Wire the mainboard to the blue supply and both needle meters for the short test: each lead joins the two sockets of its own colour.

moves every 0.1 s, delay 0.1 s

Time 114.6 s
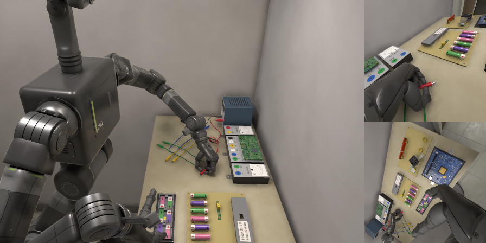C531 R484645372534529590517592464096t515488623i521606624m504606625r487607622l472604602e397651332 L523709481477591467418500558001t518466606i519444608m506456573r490460565l479461559e466640566

Lt500491496i501508496m500500497r500500497l501499497
Lm500500497
Lt500495498i501506498m500500497r500500497l500500498
L501497500t501497499i501504499m500500497r500499497l500500498
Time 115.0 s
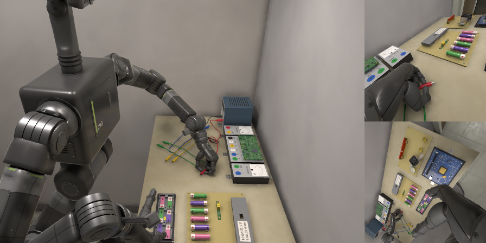C531 R484645372534529590517592464096t515488623i521606624m504606625r487607622l472604602e397651332 L523709481477591467418500558000t518464606i519444608m506456569r490460561l479460555e466640566

L501493501i501504498m500500497
L503485505502500499500m500500497r500499498l500499498
L505477511505500497500t500496498m500499498
L510469521510500493500
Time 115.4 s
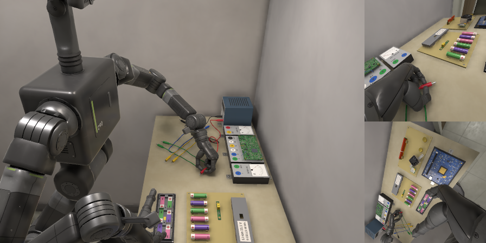C531 R484645372534529590517592464096t515488623i521606624m504606625r487607622l472604602e397651332 L523707482477592468418500557000t518465606i519444608m506456565r490459558l479460552e466639567

L515465531515500489500m500499499r499499499l500499499
L520466540520499486500
L523471547522499485500t501494497i501506497
L525478551523499485500t501493496i501506496r500499499l500499500
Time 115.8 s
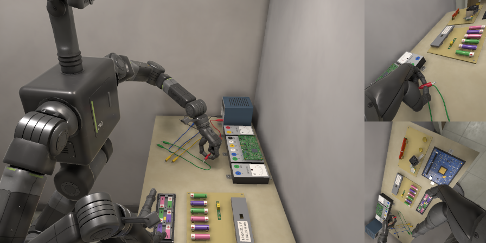C531 R484645372534529590517592464096t515488623i521606624m504606625r487607622l472604602e397651332 L529694494490598485418500557000t518465606i519444608m506455563r490458557l478459551e464630573

L526485554524499485500i501507496
L526490555525498484500
L527492556525498484500t500492496i501508496
L527494556525499484500i502508495
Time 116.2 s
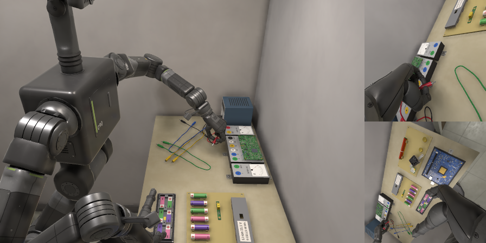C531 R484645372534529590517592464096t515488623i521606624m504606625r487607622l472604602e397651332 L540688515511598517417500556000t518465606i519445608m506455563r490457556l478458551e462623576

L527496556525499484500t501491495i502509495
L526498554526499484500t501492496i502508496
L525498552526499484500t501491495i501509495
L523501546525499484500
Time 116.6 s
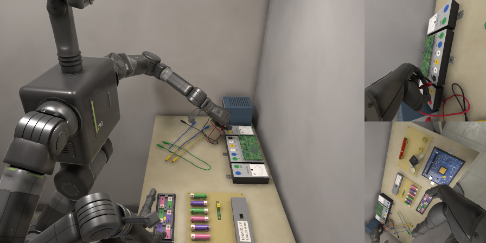C531 R484645372534529590517592464096t515488623i521606624m504606625r487607622l472604602e397651332 L551685539531582548416500554000t518464606i520445608m506455563r490457556l478458551e460621578

L520504539525499484500
L514506528523499486500e503517493
L509507518520499488500
L506505510514499491500
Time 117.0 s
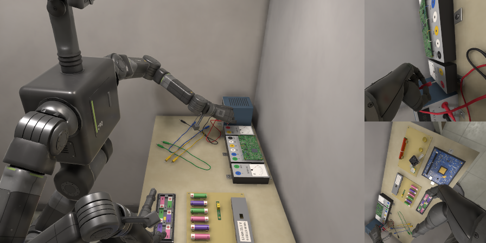C531 R484645372534529589517592464096t515488623i521606624m504606625r487607622l472604602e397651332 L560686556544555571415500553000t518464606i519445608m506455563r490457556l478458551e460626576

L502505503508500495500t500494497i501507496
Lt500495498i501506497
Lt500496499i501504498
Lt500496498
